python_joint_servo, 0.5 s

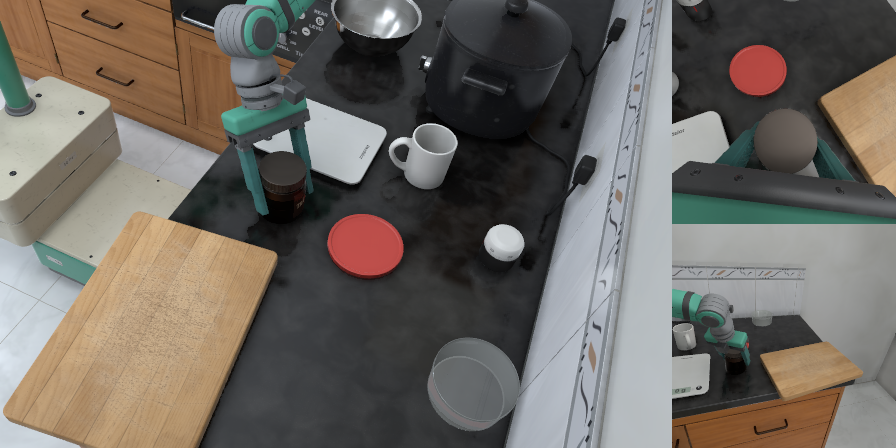R joints -37 84 112 135 135 72 -77, 494 -201 842, 36 -21 -91, -50 -87 0, 79. Camera 761 -801 1603, -17 60 -78, 91 40 11
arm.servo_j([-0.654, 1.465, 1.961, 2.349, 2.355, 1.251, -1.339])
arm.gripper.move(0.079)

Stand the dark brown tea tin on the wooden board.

arm.servo_j([-0.659, 1.532, 1.873, 2.390, 2.249, 1.274, -1.338])
arm.gripper.move(0.069)
